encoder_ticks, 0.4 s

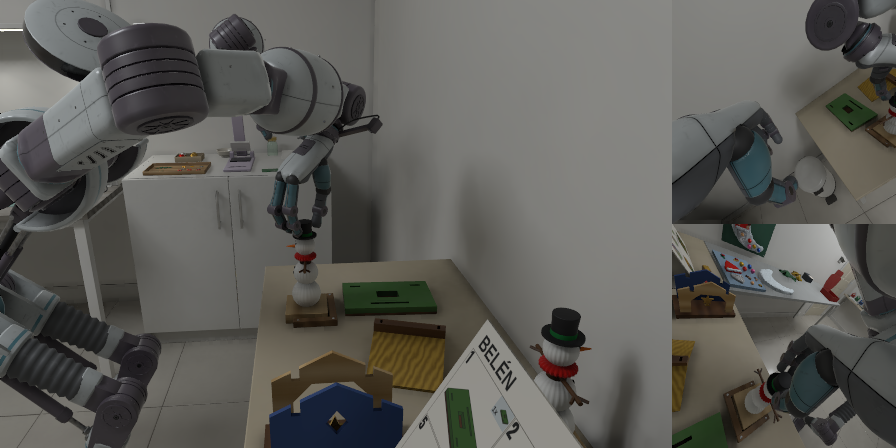R joints -20 134 62 108 123 -116 -159, 608 -281 200, 0 -1 -100, -82 -58 0, 37, tips 22 29 153, 34 86 155, 9 87 154. L joints 152 40 -82 128 84 -92 81, 587 23 323, 0 1 -100, -99 12 0, 41, tips 22 -16 147, 22 -101 148, 9 -54 93. Torso joints 275. Base. Camera 549 -1213 522, 12 94 -33, 99 -13 -1
1815,3577,2749,3272,3449,734,241,37,22,29,153,34,86,155,9,87,154,3778,2505,1115,3499,3001,1002,2967,41,22,-16,147,22,-101,148,9,-54,93,275,0,0,2048

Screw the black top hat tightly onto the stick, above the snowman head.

1815,3576,2748,3273,3449,734,244,26,21,36,153,34,80,154,9,81,154,3778,2505,1115,3499,3001,1002,2967,41,22,-15,147,22,-101,148,9,-54,93,275,0,0,2048
